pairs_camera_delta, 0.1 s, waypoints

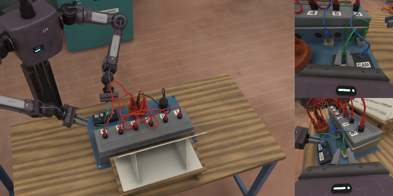R -349 138 1798, 86 35 37, -3 76 -65, 21. L -221 89 1928, 12 98 -13, -99 10 -10, 12. Base. Camera 1590, 1 -65 -76

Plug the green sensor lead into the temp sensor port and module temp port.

R: position x=-10 y=-3 z=-4 rotation rx=-0.5 ry=-0.1 rz=+0.1 | L: position x=+0 y=+1 z=+2 rotation rx=+0.7 ry=+0.2 rz=+0.0 grip=+14 | base forward=+0 left=+0 turn_left=+0.0
